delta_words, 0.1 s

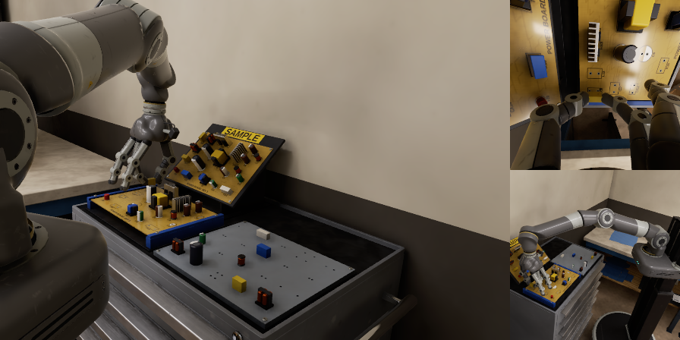R -270 321 1065, -5 100 -4, -70 -7 -71, 18, tips 0 -22 176, 30 94 177, 0 20 177, -30 95 176. Base. Camera 378, 1 26 97, 100 -5 0

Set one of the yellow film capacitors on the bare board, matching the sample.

R right 1 down 3 away 1 tipnear 1 close 15t500512496i500500500m500482493r500500500 B500500500
